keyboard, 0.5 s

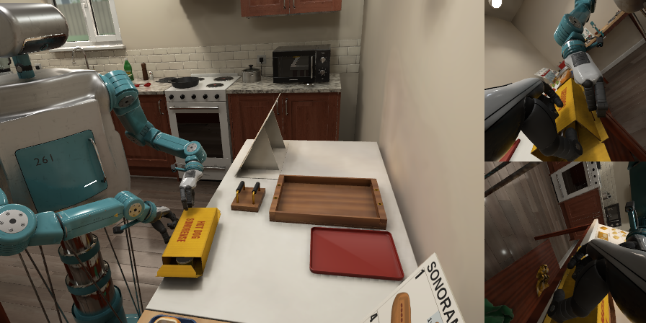R -263 664 918, 47 88 -5, 10 0 100, 28, tips 16 17 107, 16 77 108, 6 43 75. L -220 608 971, -1 91 -42, 1 42 91, 28, tips 16 -17 107, 16 -77 107, 6 -44 75. Base. Camera 670, -3 41 91, 100 7 0

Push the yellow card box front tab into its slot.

R> d1 L> f9 s4 x1
